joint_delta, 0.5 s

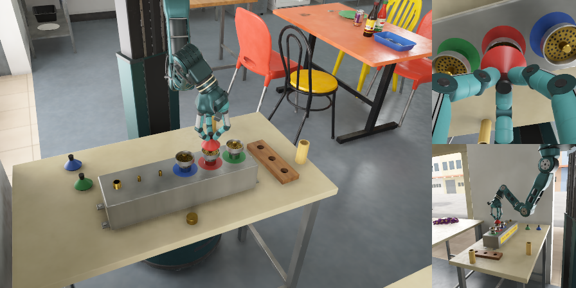R joints 32 22 112 36 -108 139, 456 -166 207, 0 0 -100, -88 -47 0, 11, tips 0 -14 151, 12 7 151, -12 7 151. Torso joints 752. Base. Camera 1113 -775 831, -58 56 -59, 68 74 3

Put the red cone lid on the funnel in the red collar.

R500482481494530478489t500508496i488493493m512493493 B500500500
